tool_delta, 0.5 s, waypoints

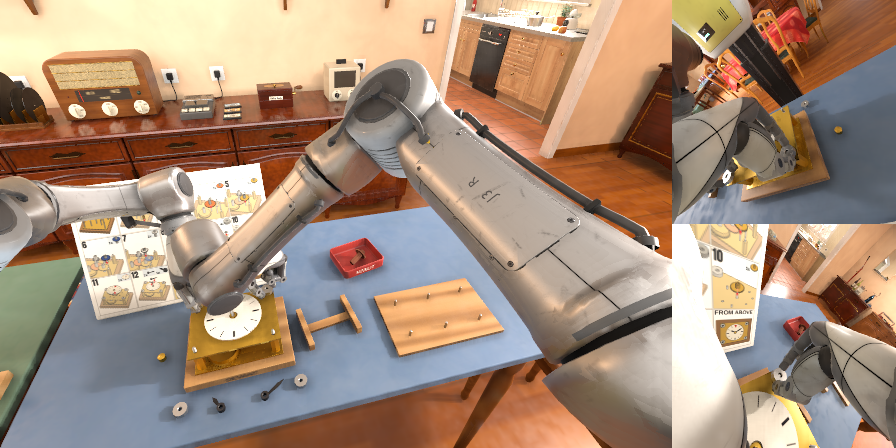R -147 540 475, 2 100 3, 62 -3 79, 9, tips 16 33 134, 17 67 135, 7 49 67, -11 46 60. L -288 539 436, 2 100 -3, -44 3 90, 9, tips 16 -33 133, 17 -67 135, 7 -49 68, -11 -47 60. Base. Camera 638, 0 61 79, 100 0 0

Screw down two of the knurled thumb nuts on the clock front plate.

R499501495500501467502t500499500i500501500m500500500r500499500 L498498496500499468502t500501500i500499500m500500500r500501500 B500500500
